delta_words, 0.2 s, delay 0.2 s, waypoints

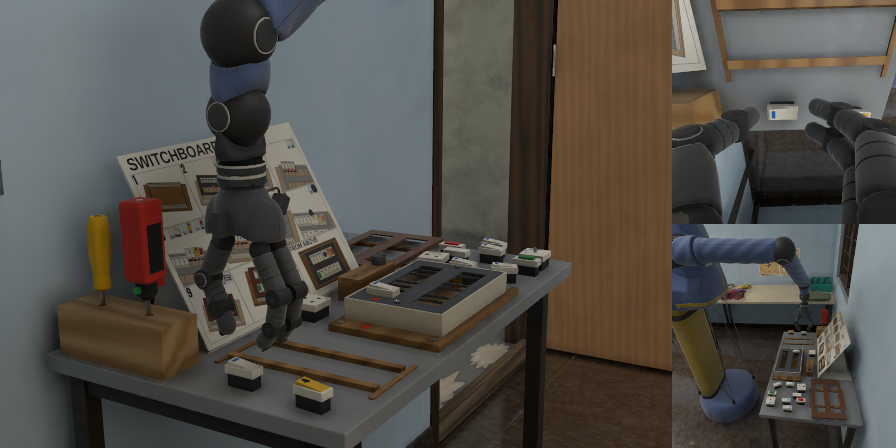R -114 388 1085, 1 100 -1, 80 -2 -60, 53, tips 0 -39 176, 15 37 178, -15 37 178. Camera 467, 0 23 97, 100 2 0

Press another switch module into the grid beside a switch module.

R left 8 up 1 near 8 ccw 4 tipleft 1 open 1t500500500i500500500m500501500
